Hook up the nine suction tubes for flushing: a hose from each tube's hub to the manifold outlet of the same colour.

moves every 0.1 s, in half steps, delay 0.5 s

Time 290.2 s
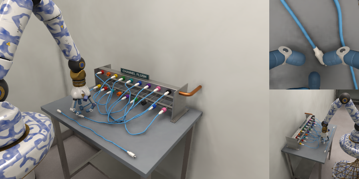C524 R432618451500600500400500500028t500478632i519511632m481511632e411482417

hold
Rt500505500i496498500m504497500
hold
Ri496498500
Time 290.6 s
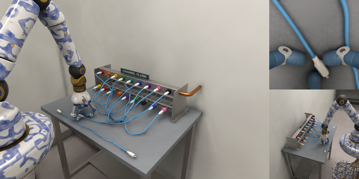C524 R431624450500600499400500498028t500478632i519511632m481511632e414487422

Rt500503500i496498500m504498500
Rt500503500i496498500m504498500
Rt500503500i500501500m500501500
Rt500504500i501501500m499501500
Rt500499500i498499499m501499499
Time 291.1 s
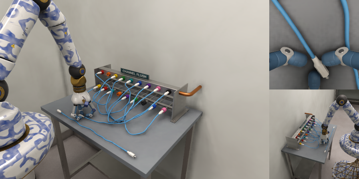C524 R431624451500600500400500498022t500481632i517510632m484509632e414487422

Rt500500499i495497497m505497497
Rt500502498i492495496m508496496
hold
Rm506497497
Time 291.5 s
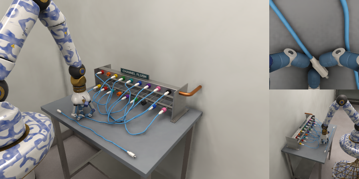C524 R431624451500600500400500498016t500485632i515508633m486508633e414487422

Rt500503498i493497496m506498497
hold
Ri492497496
R500490500t500504498i491496495m507498496
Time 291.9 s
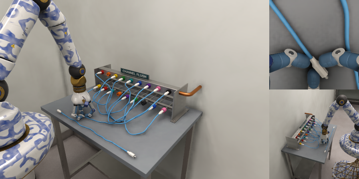C524 R431624451500600500400500498014t500485632i514507632m487507632e414487422

R504470499
R518450501500506498500e483474471
R543438502502516499500e486472464
R553432503502524499500
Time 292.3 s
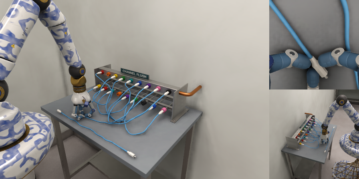C524 R431624451500600500400500498012t500487631i514507632m488505631e414487422

R548430500502532499500
R537428499503536497500
R529426499505536497500
R525426498505536497500
